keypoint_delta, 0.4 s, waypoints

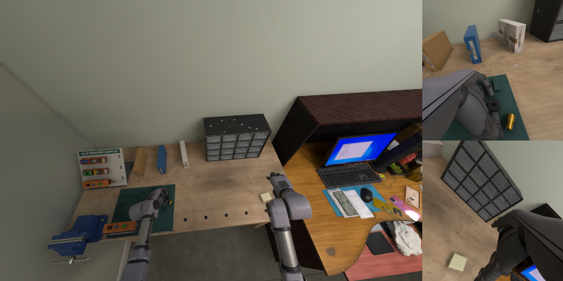R 309 696 240, 21 97 10, -7 -9 99, 96, tips 15 -12 123, 26 105 124, 5 106 125, -16 106 122, -40 102 103. L -277 923 261, 44 90 4, 29 -10 -95, 19, tips 15 -23 108, 23 -70 109, 5 -44 74, -11 -40 66, -27 -38 59. Base. Camera 1804, 0 79 62, 100 0 0

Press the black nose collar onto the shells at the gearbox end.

R500500500t500500500i500500500r500500500 L500500500498500508502499492t500495500i499507500m500500500r500500499l500500500 B500500500
